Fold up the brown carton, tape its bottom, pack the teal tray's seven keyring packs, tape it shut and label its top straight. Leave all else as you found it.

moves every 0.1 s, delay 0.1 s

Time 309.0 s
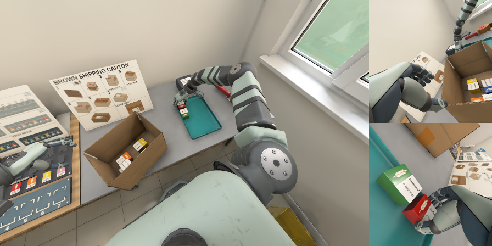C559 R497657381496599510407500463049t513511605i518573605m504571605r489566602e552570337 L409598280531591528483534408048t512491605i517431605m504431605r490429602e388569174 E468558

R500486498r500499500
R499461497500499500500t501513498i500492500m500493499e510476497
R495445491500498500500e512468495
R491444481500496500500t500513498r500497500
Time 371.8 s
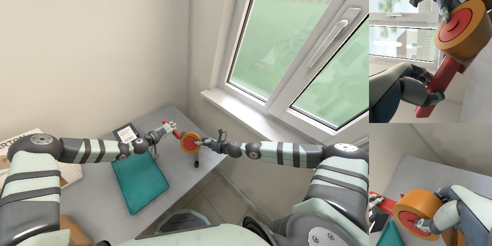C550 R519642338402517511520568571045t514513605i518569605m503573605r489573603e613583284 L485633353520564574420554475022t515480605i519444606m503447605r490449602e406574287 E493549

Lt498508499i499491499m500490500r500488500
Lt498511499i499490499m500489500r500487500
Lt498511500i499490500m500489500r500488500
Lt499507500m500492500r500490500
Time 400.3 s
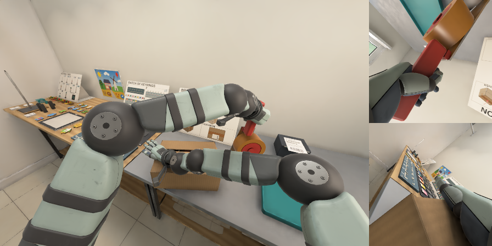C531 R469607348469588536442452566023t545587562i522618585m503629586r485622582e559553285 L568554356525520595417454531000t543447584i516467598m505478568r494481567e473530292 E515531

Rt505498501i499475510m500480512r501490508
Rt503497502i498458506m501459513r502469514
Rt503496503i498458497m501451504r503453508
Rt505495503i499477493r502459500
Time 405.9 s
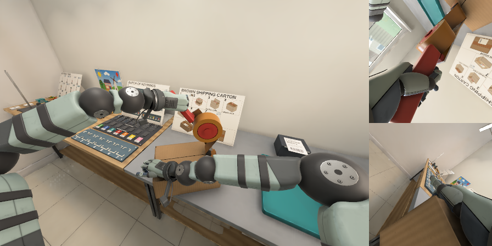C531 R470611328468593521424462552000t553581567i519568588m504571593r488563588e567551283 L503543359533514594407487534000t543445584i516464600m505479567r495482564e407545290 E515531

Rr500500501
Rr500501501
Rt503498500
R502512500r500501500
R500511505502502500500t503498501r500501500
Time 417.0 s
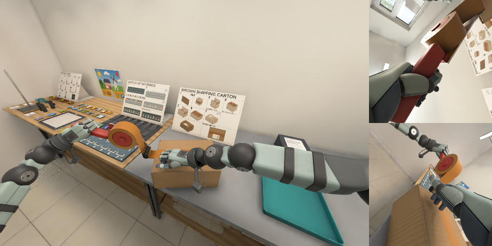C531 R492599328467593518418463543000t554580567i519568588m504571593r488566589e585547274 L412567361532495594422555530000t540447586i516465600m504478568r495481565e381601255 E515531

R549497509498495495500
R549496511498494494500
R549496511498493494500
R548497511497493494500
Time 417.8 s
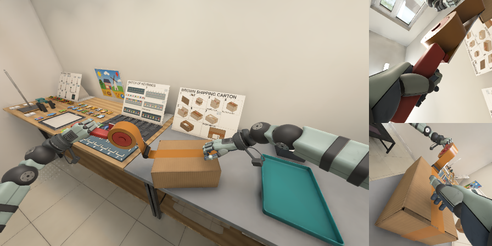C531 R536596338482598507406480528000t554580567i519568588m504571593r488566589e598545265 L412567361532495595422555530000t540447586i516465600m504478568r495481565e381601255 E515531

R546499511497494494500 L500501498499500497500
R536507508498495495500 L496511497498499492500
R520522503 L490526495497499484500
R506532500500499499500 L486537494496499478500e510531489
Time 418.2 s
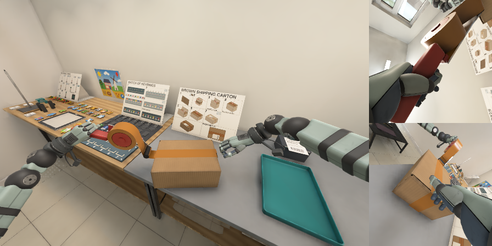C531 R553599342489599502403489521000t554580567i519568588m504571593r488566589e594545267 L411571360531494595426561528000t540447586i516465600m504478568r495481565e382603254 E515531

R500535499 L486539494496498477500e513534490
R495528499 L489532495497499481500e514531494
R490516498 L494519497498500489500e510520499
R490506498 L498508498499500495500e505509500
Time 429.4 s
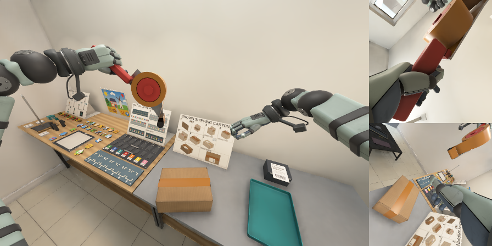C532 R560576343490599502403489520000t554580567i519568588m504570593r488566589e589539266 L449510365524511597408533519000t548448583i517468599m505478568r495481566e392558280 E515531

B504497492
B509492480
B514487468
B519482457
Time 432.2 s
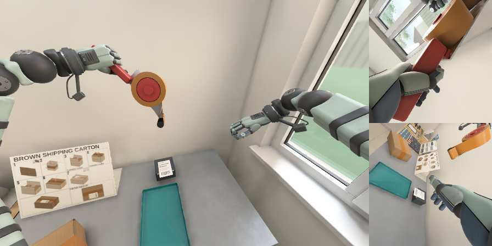C531 R560576343490599502403489520000t554580567i519568588m504570593r488566589e589539266 L449510365524511597408533519000t548448583i517468599m505478568r495481566e392558280 E515531

E494505
E472523
E443547
E421565
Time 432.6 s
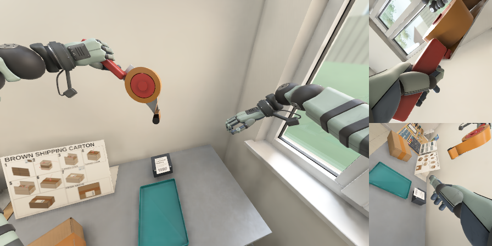C534 R553575346489599501402489514000t554580567i519568588m504570593r488566589e586538272 L441509362518511598407533513000t548448583i517468599m505478568r495481566e389557274 E511534

E419566
E440549
hold
hold
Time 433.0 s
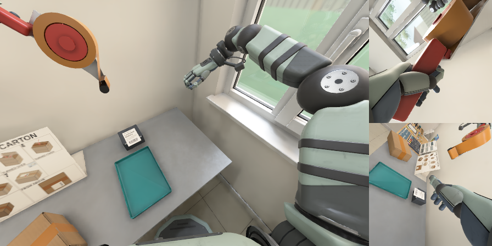C550 R512569359490599498402489482000t554580567i519568588m504570593r488566589e568532298 L401503338486511598407533483000t548448583i517468599m505478568r495481566e380551238 E493549

hold
hold
hold
hold
R505502497499503502500 L517521502494498495500
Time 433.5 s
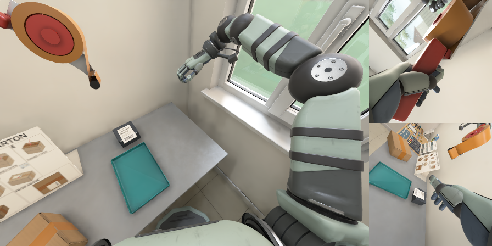C550 R510569359490599498402489481000t554580567i519568588m504570593r488566589e566532300 L399503336484511598408533481000t548448583i517468599m505478568r495481566e380551236 E492550

R508503496497506503500 L532545506488495491500
R510504496497507503500 L539554507486494490500
R509504496497507503500 L538552506486495489500
R508504495497507504500 L536552506486495489500
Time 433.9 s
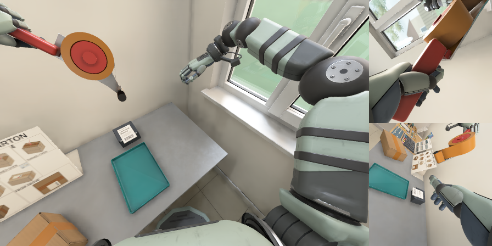C550 R512570358486599495402485489000t554580567i519568588m504570593r488566589e572533299 L412522339480529594413539469000t548448583i517469599m505478568r495481566e378555235 E492550

R508503495497507504500 L535553507486495489500
R508504496497507503500 L536552507486495489500
R508504496496507503500 L537552507486495489500
R508504495497507503500 L537553507486495489500e506497524
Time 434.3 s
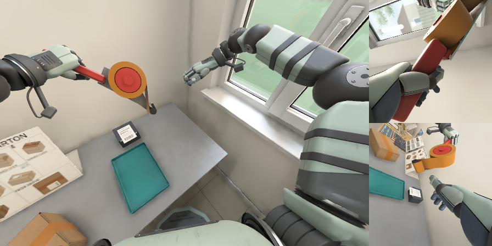C550 R515572356480598492402480501000t554580567i519568588m504570593r488566589e580535297 L427547343479551584422543454000t548448583i517469599m505479567r495481566e379555238 E492550

R509503495497507503500 L536553507486495489500e508497528
R508503495497507504500 L535552507486495489500e511496531
R508504496497507504500 L535552507486495489500e514496534
R508504496497507503500 L535552507486495489500e517500538
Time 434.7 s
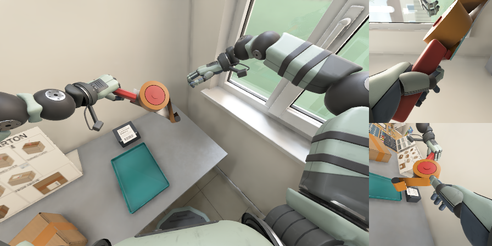C550 R518574355474596490404475512000t554580567i519568588m504570593r488566589e587538295 L442572346481570569432542439000t548448583i517469599m505479567r496482565e382554250 E492550

R508504496497507503500 L535553507486495489500i500501499
R507504495497506504500 L535553507486495489500
R507503495496506504500 L534553507486495489500
R507503495496507503500 L534552508486494489500e527513539
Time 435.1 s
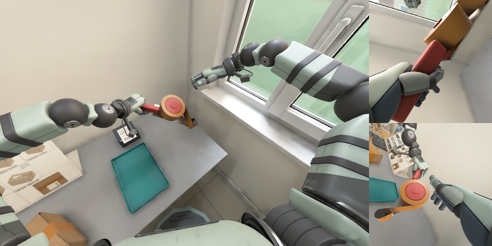C550 R521576353468594488407471523000t554580567i519568588m504570593r488566589e594541293 L457596349487585551443536426000t548448583i516469599m505479566r496482564e390554266 E492550

R507504494497507503500 L534552508487494489500e527520537
R510506493498508502500 L532552506488495489500e525525532
R515507490499509500500 L528550505489496490500e523528527
R523510485501511497500 L521546504491497492500e518529520
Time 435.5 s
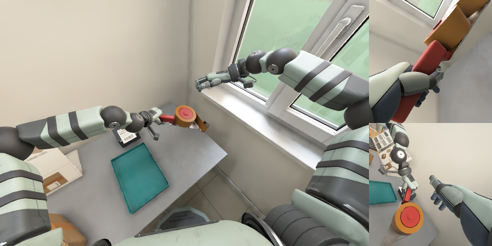C550 R525579351463592488412469535000t554580567i519568588m504570593r488566589e600545289 L472621352496595532454526415000t548448584i516469599m505479566r496482564e402561281 E492550

R532514479503513494500 L515543502494498494500
R541518473505515491500 L508539500
R547521470506517488500 L502536498500500497500
R550523468507518486500 L499535498
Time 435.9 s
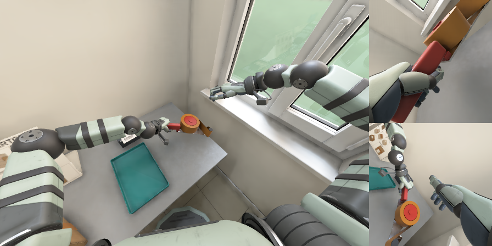C550 R541586343471596500418475552000t554580567i519568588m504570593r488566589e613549276 L478640354500597523458521412000t548448584i516469599m505480566r495482564e408572288 E492550

R547522470507517487500 L499533498
R529514481504510491500 L499520499
hold
hold
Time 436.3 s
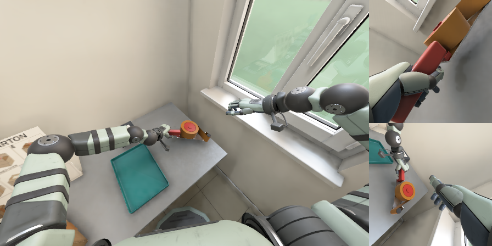C550 R557594334486598512427482566000t554580567i519568588m504570593r488566589e623562262 L477652354500597524458522412000t548448584i516469599m505480566r495482563e409580289 E492550

R498499499
R500499498500500500500
hold
L500497498
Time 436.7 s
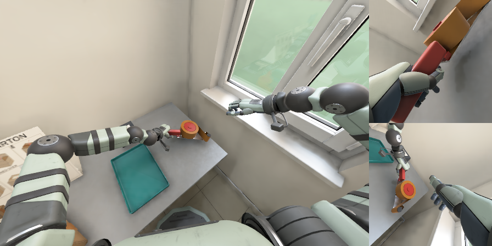C550 R557594334487598511427483566000t554580567i519568588m504570593r488566589e624562261 L478652354501597524458522412000t548448584i516469599m505480566r495482563e410580289 E492550

L499497498
hold
hold
hold
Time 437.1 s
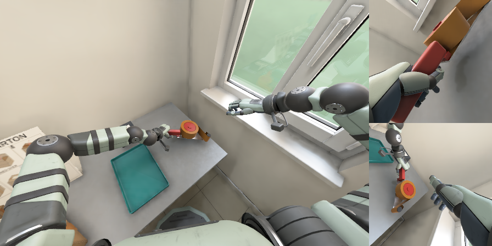C550 R557594334487598511427483566000t554580567i519568588m504570593r488566589e624562262 L477652354501597524458522412000t548448584i516469599m505480566r495482563e409579289 E492550

L500505499501502497500e497509497
L500512499502504496500e496513496
L499516499502505495500e497515496
L500515499502505495500e497515496
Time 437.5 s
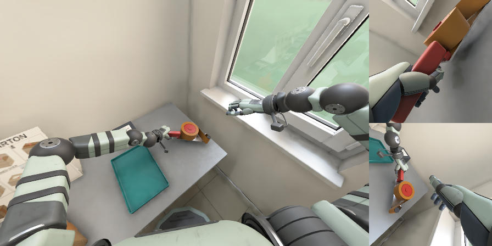C550 R557594334487598511427483566000t554580567i519568588m504570593r488566589e624562262 L478656354504597525455524414000t548448584i516469599m505480566r495482563e409582288 E492550

L500515499502505495500
L501514499502504495500
L500507499502503496500
L500501498
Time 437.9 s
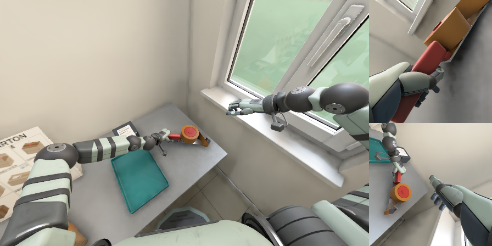C550 R557594334487598511427483566000t554580567i519568588m504570593r488566589e624562262 L478663354510596527450528418000t548448584i516469599m505480566r495482563e408588287 E492550

hold
hold
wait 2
L499499499
hold
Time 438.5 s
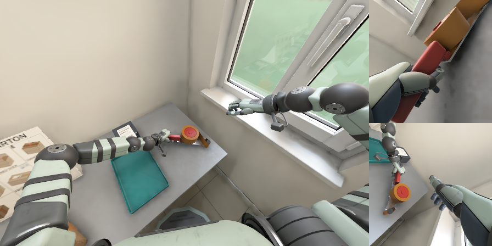C550 R557594334487598511427483566000t554580567i519568588m504570593r488566589e624562262 L478663354510596527450528418000t548448584i516469599m505480566r495482564e408588287 E492550

L499499499
hold
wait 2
L499499499500500500500t498493495m500500498r500500498
Lt500500499i500501500m500501500r500499500
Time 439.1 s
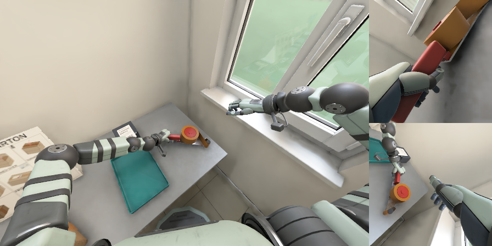C550 R557594334487598511427483566000t554580567i519568588m504570593r488566589e624562262 L478663354511596527450528418000t548448584i516469599m505480566r495482564e408588287 E492550

Lt500501500i500499500m500499500
Lr500499500
Lt500499500i500498500m500498500r499499500
L499499498500500500500t499501502i500497501m500497503r499498503
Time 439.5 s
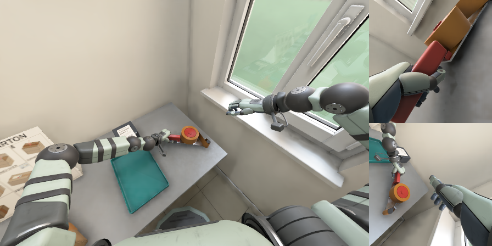C550 R557594334487598511427483566000t554580567i519568588m504570593r488566589e624562262 L478664355510596527450528418000t549451585i516467599m505479567r495482565e408588287 E492550

Lt487520515i499485504m499480525r496484522
L500498499t475535518i499472505m499460534r495461533
Lt461540515i500466504m499460528r495452529
Lt466541503i501471501m499470513r498464515
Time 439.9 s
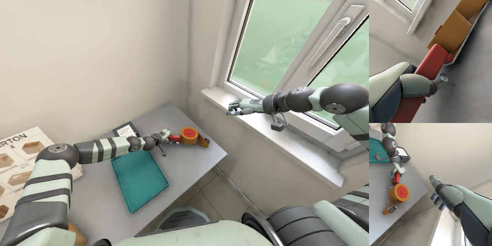C550 R557594334487598511427483566000t554580567i519568588m504570593r488566589e624562262 L478663354510596526450528418000t539469598i516453603m504462591r491467587e408588287 E492550

Lt481529498i502483500m500485504r500480504
Lt495517498i501490500m500486502r500488501
Lt498513497i501494501m500486501r500489500
Lt500510497i500493501m500486500r500487500
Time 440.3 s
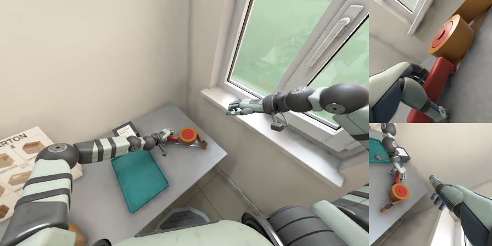C550 R557594334487598512427483566000t554580567i519568588m504570593r488566589e624562262 L478663355510596527450528418067t508507603i517424604m504430604r489429602e408588287 E492550

L498491498t502508497i500492500m500488500r500488500
L499477499t503503499i500494500m500491501r500489500
L500468500t505496502m500494501
L500467499t504494503i500497499e494483498
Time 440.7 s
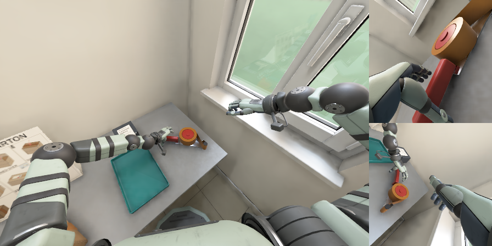C550 R557594334487598511427483566000t554580567i519568588m504570593r488566589e624562262 L478659354510596526450528418081t509517600i517414605m504414605r489413602e407585287 E492550

L499464499t502494503e492482497
L499459499t501497501
L498453498
L495450496
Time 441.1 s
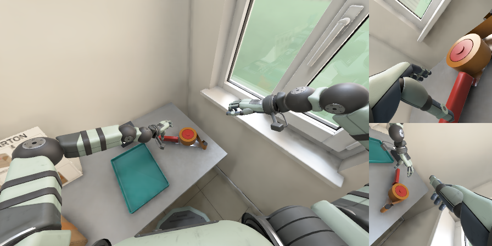C550 R557594334487598511427483566000t554580567i519568588m504570593r488566589e624562262 L478640354510596527450528418081t512511603i517415605m504411606r489410602e404573285 E492550

L488452492499500500500e489475489
L479458487498500500500
L469465481498501500500
L461471476497501500500
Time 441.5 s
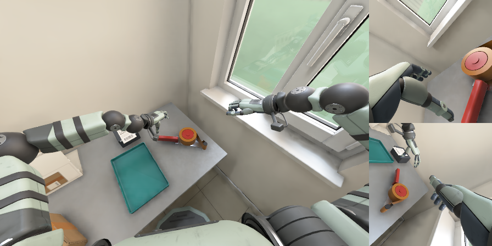C550 R557594334487598511427483566000t554580567i519568588m504570593r488566589e623562262 L473623351510596525450527418081t513510603i517415605m504411606r489410602e399565280 E492550

L457474473496500500500
L456475472496501500500
R499499499 L456475472496501500500
L456476472496501501500
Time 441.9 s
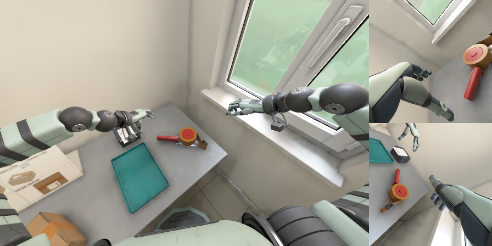C550 R557594334487598511427483566000t554580567i519568588m504570593r488566589e624562262 L455611341510597521449523417081t513510603i517415605m504411606r489410602e387559264 E492550

L456476472496501501500e482505460
L457476473497501500500
L471483482498501500500
L488493493
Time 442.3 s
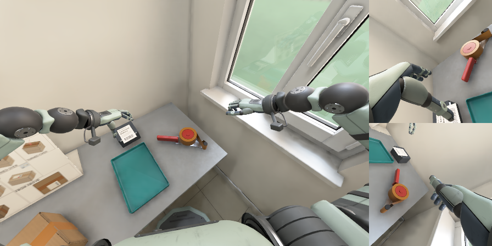C550 R557594334487598511427483566000t554580567i519568588m504570593r488566589e624562262 L435600328510598516448519417081t513510603i517415605m504411606r489410602e378561244 E492550

hold
hold
hold
hold
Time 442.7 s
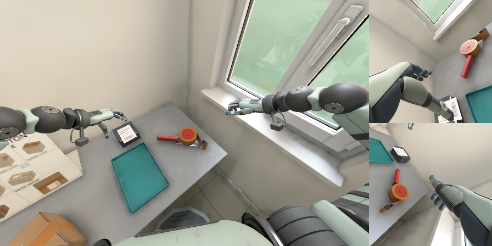C550 R557594334487598511427483566000t554580567i519568588m504570593r488566589e624562262 L433599327510598515447518417081t513510603i517414605m504411606r489410602e378561243 E492550

Rt501499501i500500501
Rt508487509i499503508m500502503r501501501
Rt508462525i499511515m500507507r501505506
Rt489437535i499518514m500512510r501513511
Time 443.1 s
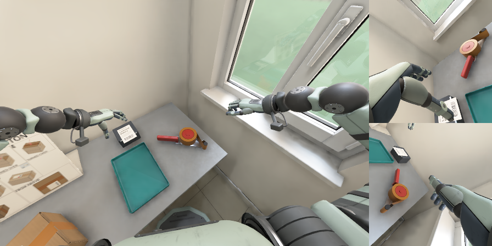C550 R557594334487598512427483566000t556577569i519569591m504571594r489566589e624562262 L433599327510598515447518417081t513510603i517414605m504411606r489410602e378561243 E492550

Rt454424528i499514508m500513508r500518511
Rm500512505r500516507
Rt467467501i499503499
Rr500504501
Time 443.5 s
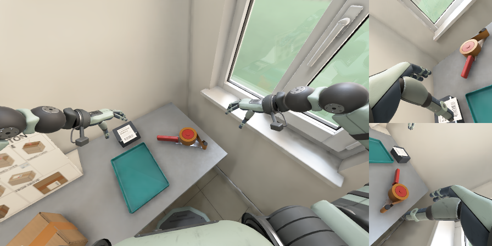C550 R557594334487598511427483566071t527503606i518587605m504586604r489585601e624562262 L433599327509598515447518417081t513510603i517414605m504411606r489410602e378561243 E492550

Rt494495498r500502500
R492504501500502500500t497504500i500498500m500497500r500497500
R472517506499507499500t498509501i500495500m500493500r500492500e491486518
R455528510498512498500t499511501i500493500m500490500r500490500e481476533
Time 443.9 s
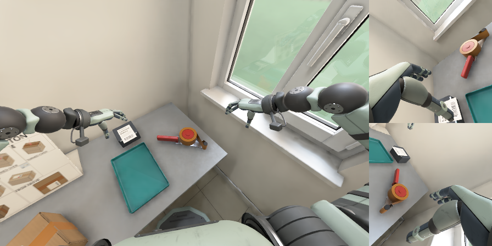C550 R556595335487598512428483567080t514491604i517585606m504589605r489588602e623561263 L433599327509598515447518417081t513510603i517414605m504411606r489410602e378561244 E492550

R448532512497513498500t499512500i500494499m500489500r500489500e471469542
R447532512497513499500t500511500m500489500r500489500
R448531512498514499500t500504500i501495499m500493500r500495500
R449531512498514499500t500503500i500497500m500495500r500495500
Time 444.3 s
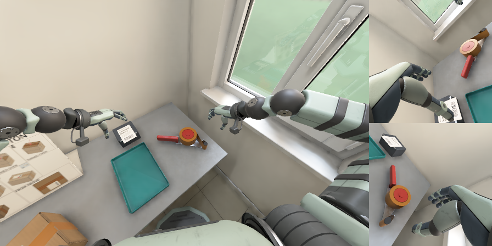C550 R533610340492599508443489581056t513507604i517575606m504575605r489573602e606546285 L433599327509598515447518417081t513510603i517413605m504411606r489410602e378561243 E492550

R449531512498513499500i500496500m500496500 L501499498
R449532512498513499500t500503500i500500499m500499500
R449532512498513499500t501512499i500495500m500498500e426507538
R449531512498513498500t500501500i500499500e426515530
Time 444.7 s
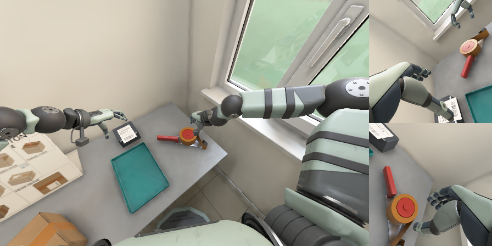C550 R513622346496600506458493590050t513508604i517572605m504571605r489570602e583542300 L434599327509598515447518417081t513510603i517413605m504411606r489410602e378561243 E492550

R449531512498513498500i500498500
R449531512498513499500
R450531512498513499500
R458526510498511499500
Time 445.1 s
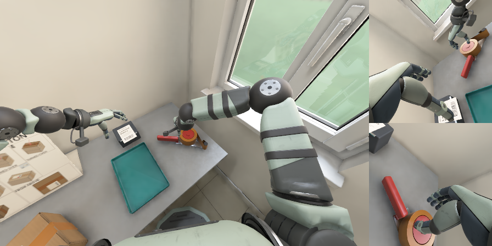C550 R488638352499600501479499598047t513510604i517569605m504570605r489570602e544554311 L434599327510598515447518417081t513510603i517413605m504411606r489410602e379561243 E492550

R478513505500506500500t500499500
R496502501501502500500
hold
hold
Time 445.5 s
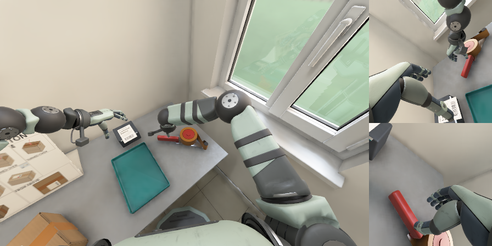C550 R479643354500600500487500599048t513509604i517569605m504570605r489570602e536558310 L434599327510598515447518417081t513510603i517413605m504411606r489410602e379561243 E492550

hold
hold
R500499500
R500499500
